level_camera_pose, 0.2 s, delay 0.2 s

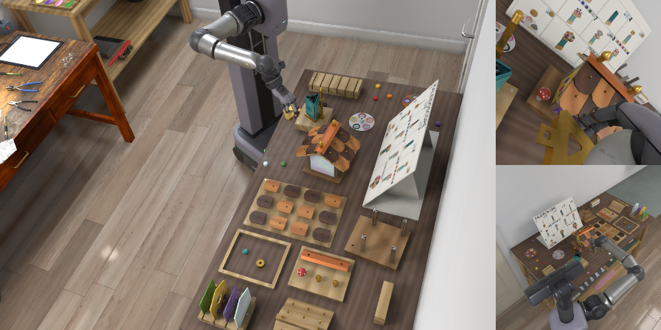R -30 1364 1371, -4 100 2, 68 4 -73, 59, tips 15 7 106, 18 79 107, 2 78 106, -8 34 56. Base. Camera 1527, -10 77 63, 99 13 0
R493841593496600502568504427059t500500500i500500500m500500500r500500500 B500500500

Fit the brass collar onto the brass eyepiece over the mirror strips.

R498835597498600503529504404045t500513500i500493501m500495500
